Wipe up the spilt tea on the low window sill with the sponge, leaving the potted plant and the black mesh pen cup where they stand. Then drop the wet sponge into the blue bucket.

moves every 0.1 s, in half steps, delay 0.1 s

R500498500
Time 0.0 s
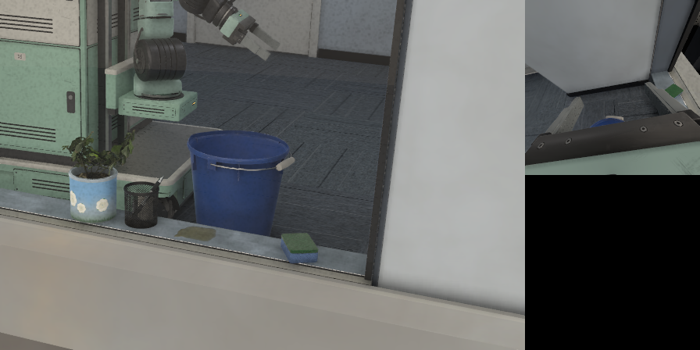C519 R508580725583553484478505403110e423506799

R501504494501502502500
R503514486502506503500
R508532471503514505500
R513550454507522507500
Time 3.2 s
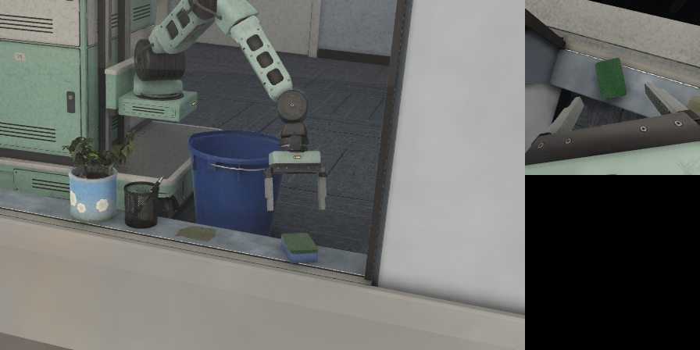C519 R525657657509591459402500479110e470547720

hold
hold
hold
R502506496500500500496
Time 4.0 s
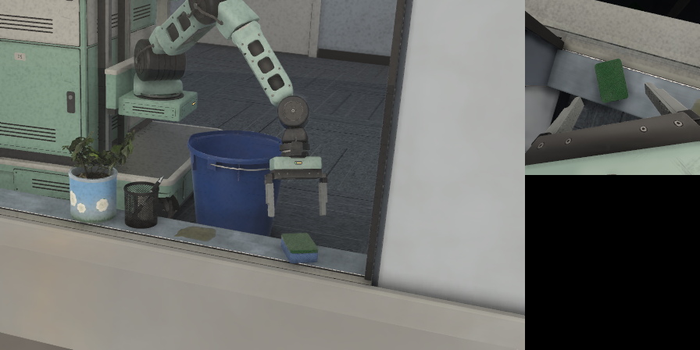C519 R526661654509591459402500479101e471549719

R510552475
R508548478
R505546478
R502534482
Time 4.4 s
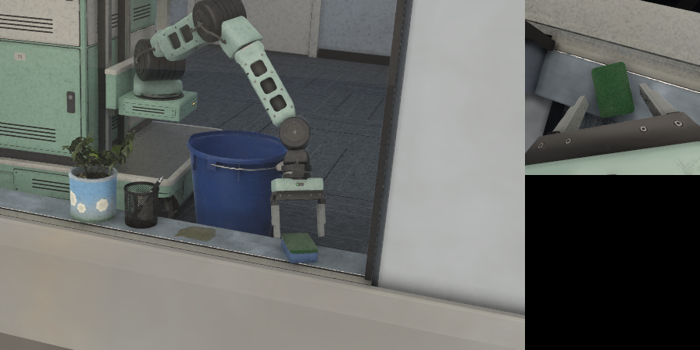C519 R528672650509591459402500479092e474559714

R503524486
R501512494
hold
R500498500
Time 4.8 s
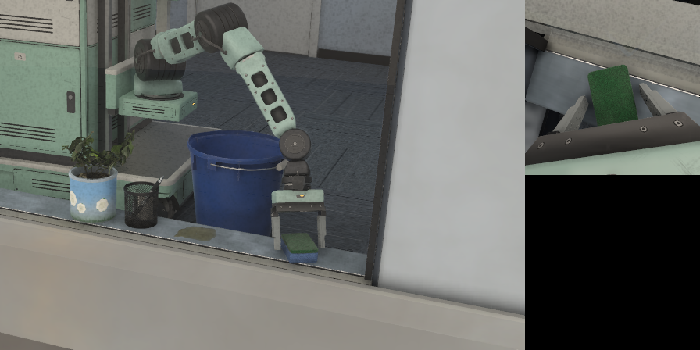C519 R528677647509591459402500479092e476565712

R500496500500500500460
R500496500500500500460
R500496500500500500460
hold
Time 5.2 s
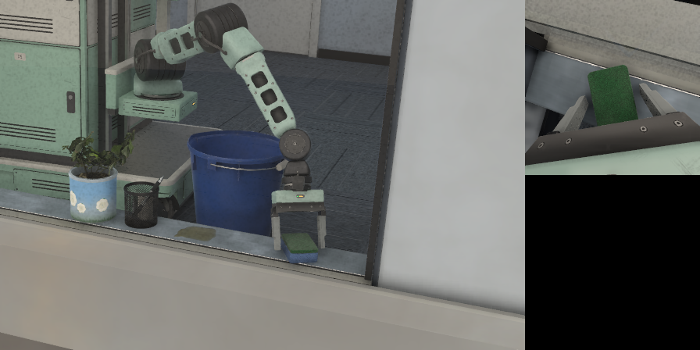C519 R528677647509591459402500479092e476565712

hold
R498498501500500500476
hold
hold
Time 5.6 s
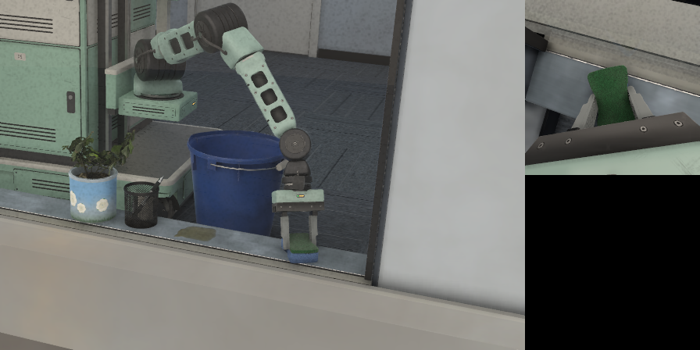C519 R528677647509591459402500479051e476565712

hold
hold
R492490505498504501500
R477482512498510501500
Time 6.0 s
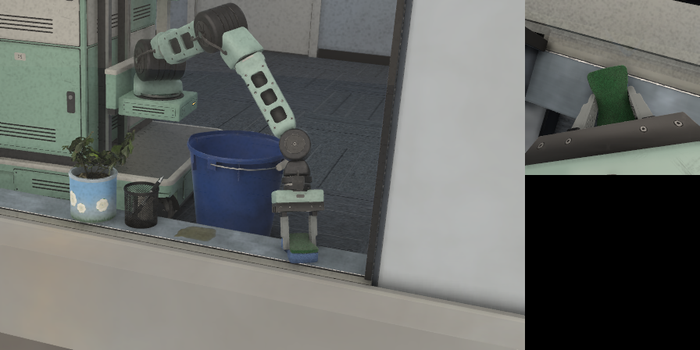C519 R528677647509591459402500479051e475565712

R454470520500518500500
R430462528500526500497
R408464538500532500496
R395472544500534500509
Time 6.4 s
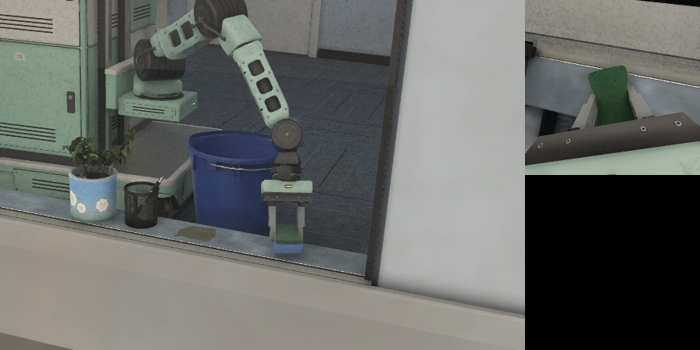C519 R519672651504591458400500492051e475557716

R389484546500536500500
R387492547500536500497
R393500545501534502500
R403502541501532502497
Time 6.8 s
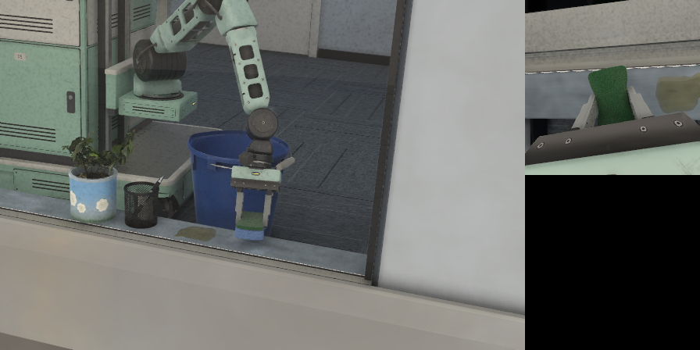C519 R498669660494590458401501515050e475546724

R427502531501524502497
R455502522500516500500e516494518
R476500511
hold
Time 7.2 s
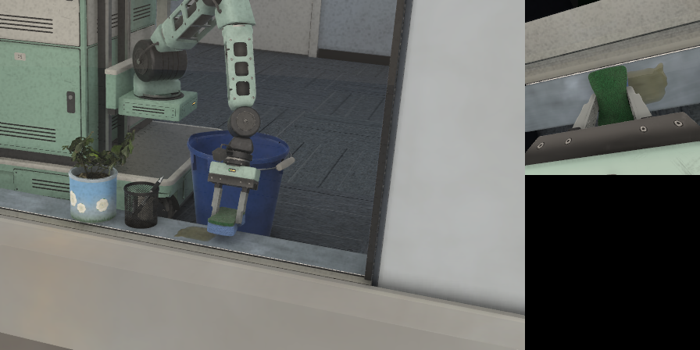C519 R485670666488591459404500529048e477542728

hold
hold
hold
hold
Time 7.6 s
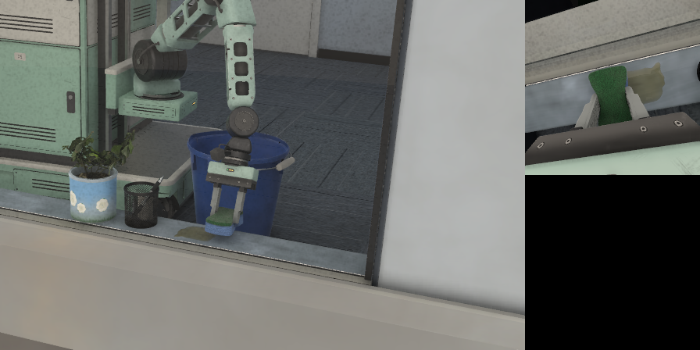C519 R484670666488591460404500529044e478542729

hold
R496508500
R490520499
R481532500
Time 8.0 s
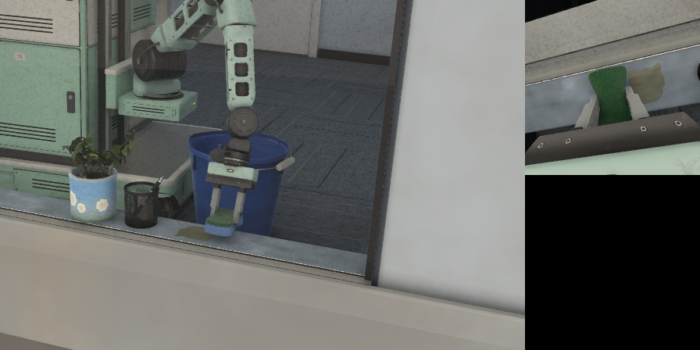C519 R484671666488591460404500529044e478543729

R472536501
R459526507
R450512511
R440502515
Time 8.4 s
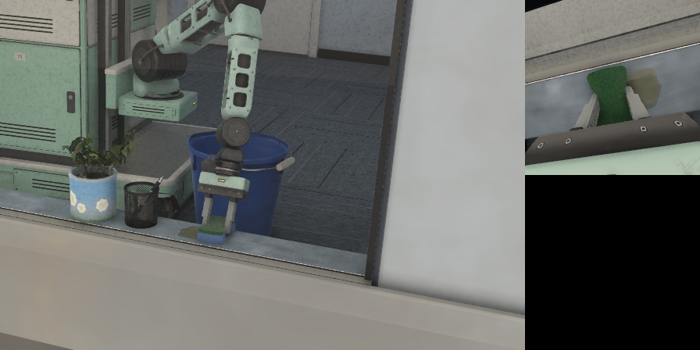C519 R478677666488591459404500529044e485548730

R439500516
R438500519
R442500516
R449500514
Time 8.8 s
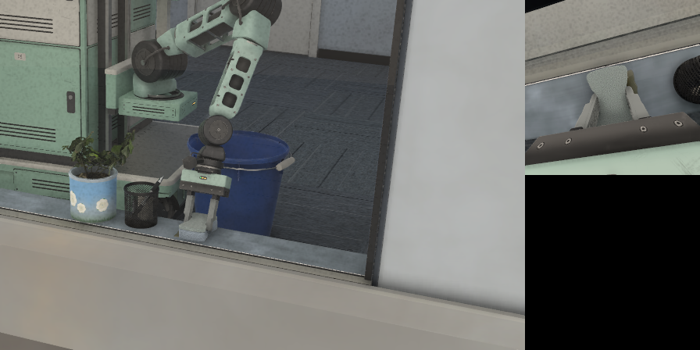C519 R467677669488591459404501529044e495553737

R462498511
R480490513501498502500
R498476518504496502500
R515452531506490501500
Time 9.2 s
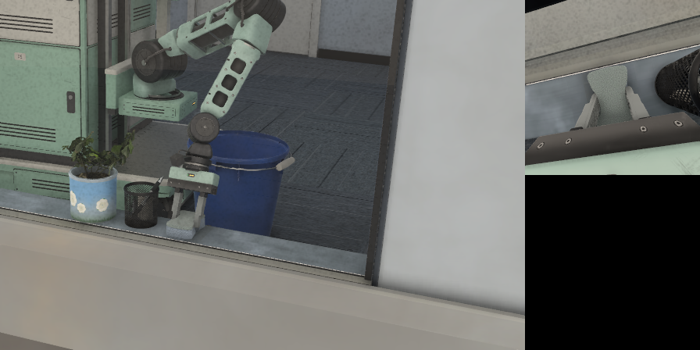C519 R461676672488591460404500528044e498556738

R523434542507488500500
R525434546508486502500e424400526
R521442539507488500500e415410517
R519448533506488501500e454438532
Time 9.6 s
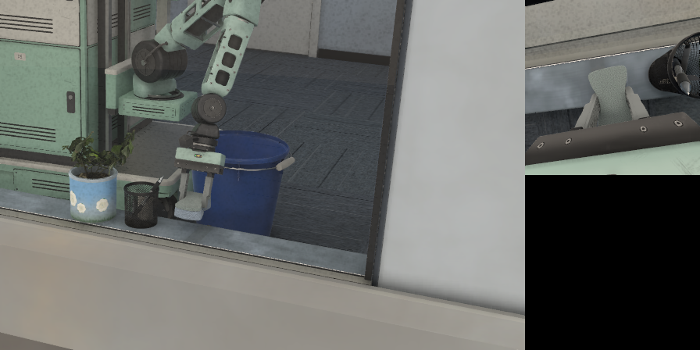C519 R465665679490593463402498521044e489540742

R518446536507488500500e500464559
R524440549508486502500e533476588
R523436554510486501500e531476599
R519446547507488500500
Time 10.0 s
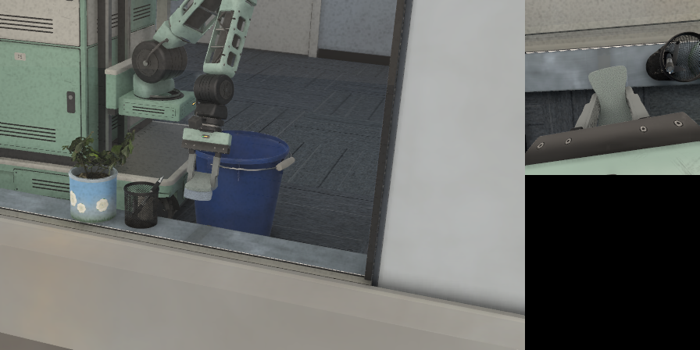C519 R470655687493594467401497512044e485531752

R512464530506492501500
R505482516
hold
hold
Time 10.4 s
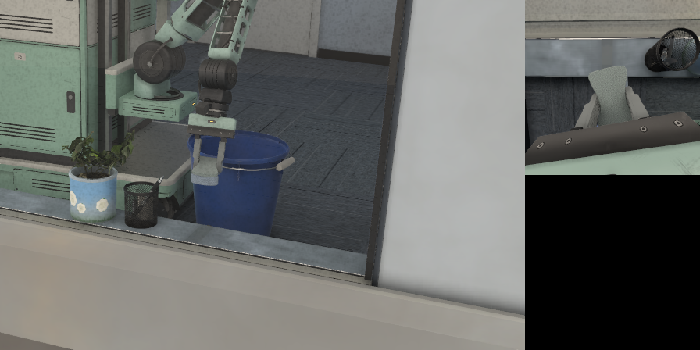C519 R472648692494595469400496508044e487528764

hold
hold
hold
hold
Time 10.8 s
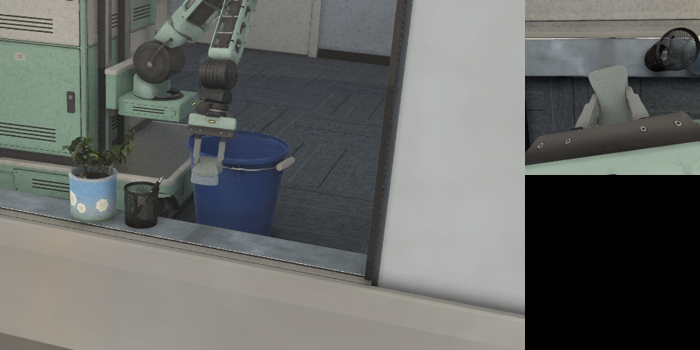C519 R472649692494595470400496508044e488528764

R500500500
hold
hold
hold
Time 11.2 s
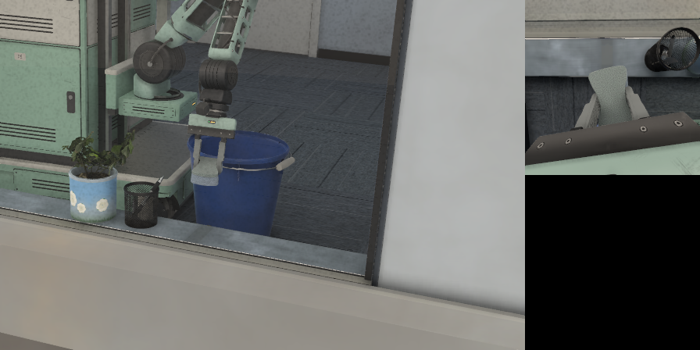C519 R472649692494595470400496508044e488528764

R504488509502498499500
R509478521503494501500
R520460542506490501500e505486563
R529448563508484502500e517492596
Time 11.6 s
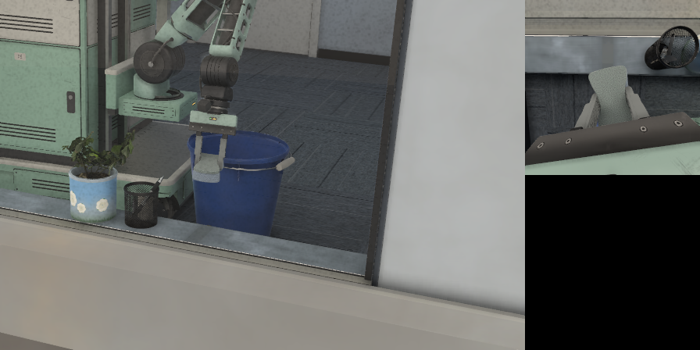C519 R473646694494595471400496505044e487527767

R538446585510482501500e517494618
R541452600512480500500e513502627
R543462610513480501500e507506629
R541472614513478501500e503514629
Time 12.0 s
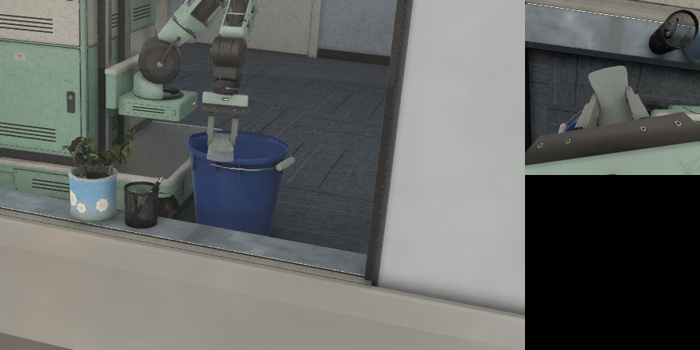C519 R480637710497597477400495493044e490526787

R541488614513478501500e504524624
R541504614512478500500e495522606
R540534605513480501500
R534560593513480501500
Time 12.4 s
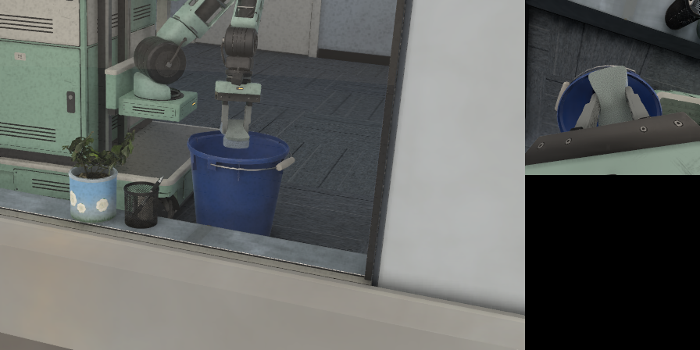C519 R488636732499599484402496479044e490530810

R529586574513478501500
R522600557512478500500
R516610540510480501500
R512614530510480501500
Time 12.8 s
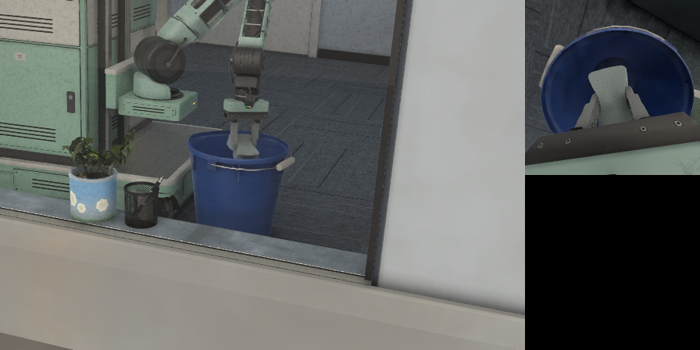C519 R493652746500600491406497465044e493532812

R510608522510480501500
R507598515512482500500
R504576509509486499500
R503550505504490500500
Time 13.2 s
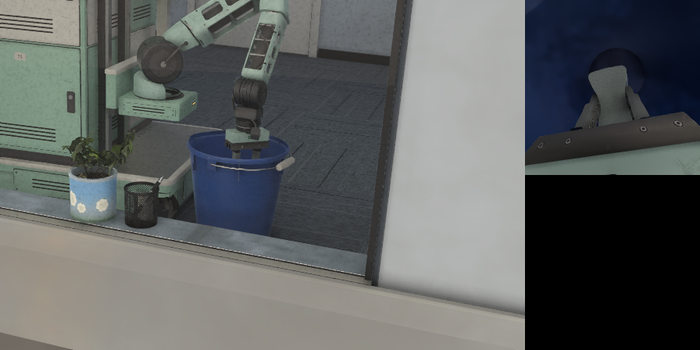C519 R495673750500600498412499453044e507544801

R502522503
hold
hold
hold
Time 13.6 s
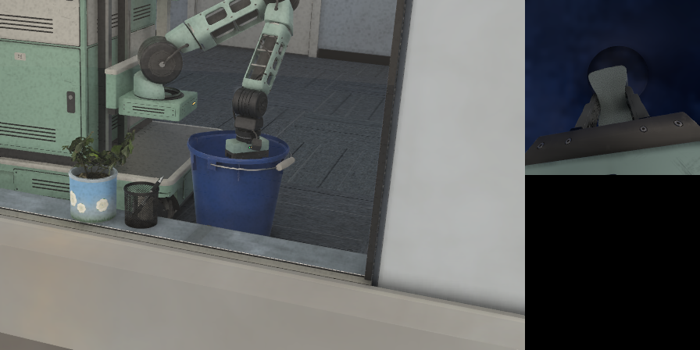C519 R495678750500600499413500450044e511551799

hold
R500498500502500499540
R500498500502500499540
R499498498500500500540
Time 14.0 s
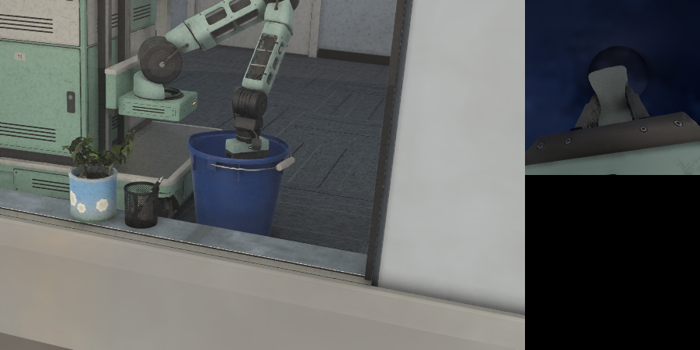C519 R495678750500600500413500451044e511551799

R500498500500500500540
R500498500500500500540
R500498500500500500517
R500498500500500500503
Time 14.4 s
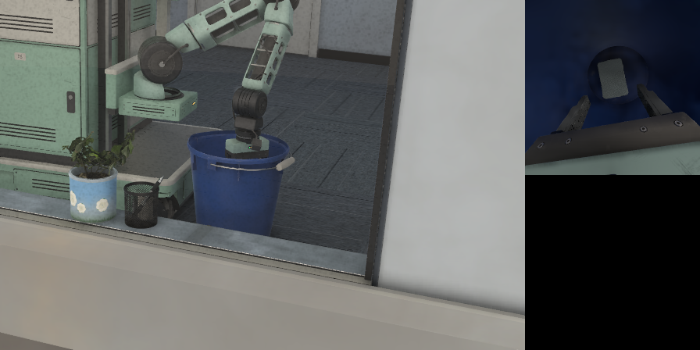C519 R495678750500600500413500451084e511550798

R498490501
R497476502500500500508
R495452503
R495432503500500500506e451436520
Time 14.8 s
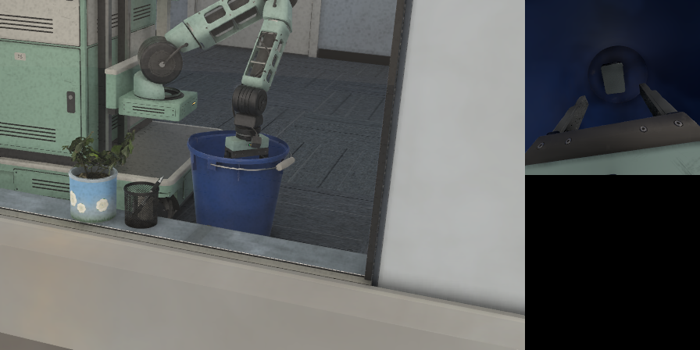C519 R495675750500600500413500451092e510549799

R493412504e433424529
R492402505500500500506e421422537
R491394504e410422541
R491396504500500500504e411432546
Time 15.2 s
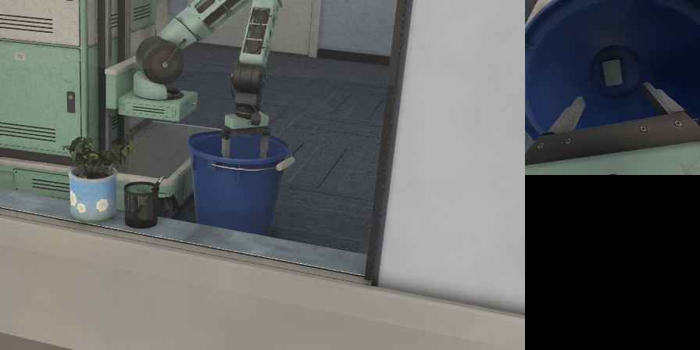C519 R494658751500600500413500451104e498535803

R492406505
R493416504
R495438503
R497460502
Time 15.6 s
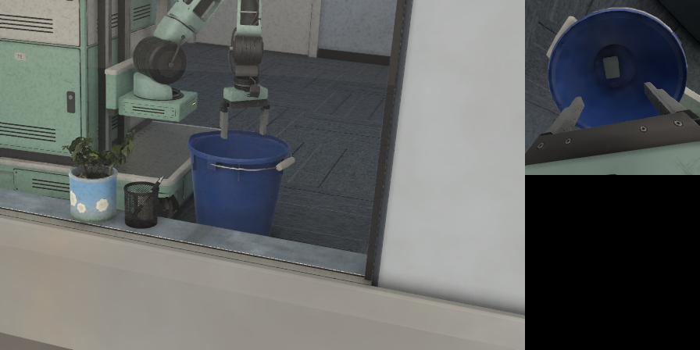C519 R492641752500600500413500451108e482524811

R498480501
hold
hold
hold
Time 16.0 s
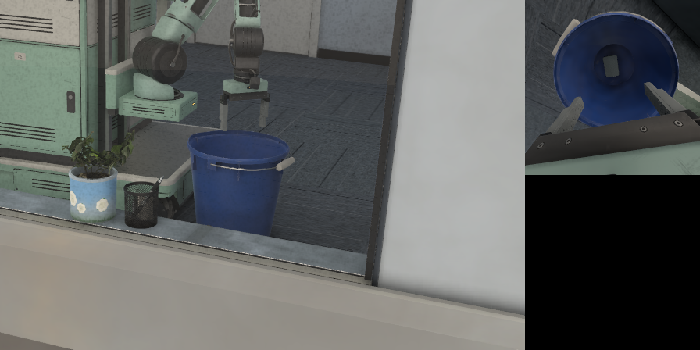C519 R492637752500600500413500451108e478522814

hold
hold
hold
hold
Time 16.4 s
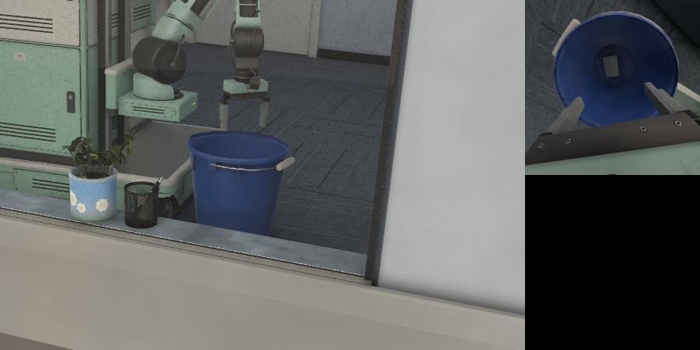C519 R492638752500600500413500451108e478522814

hold
hold
hold
hold
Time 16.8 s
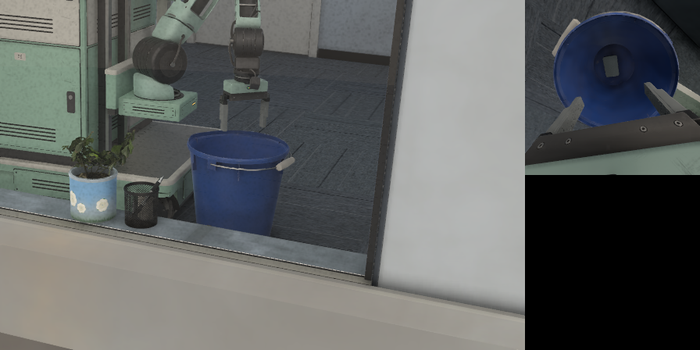C519 R492638752500600500413500451108e478522814

hold
hold
hold
hold
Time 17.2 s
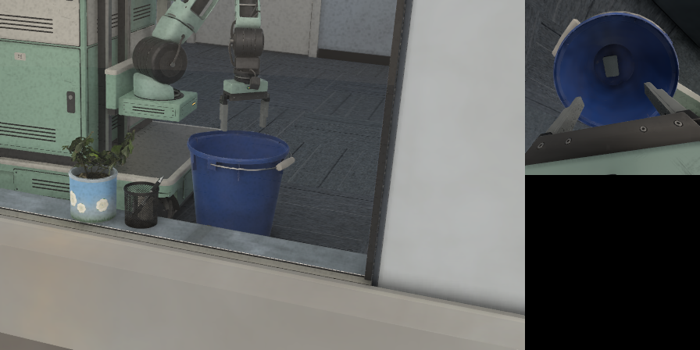C519 R492638752500600500413500450108e478522814

done
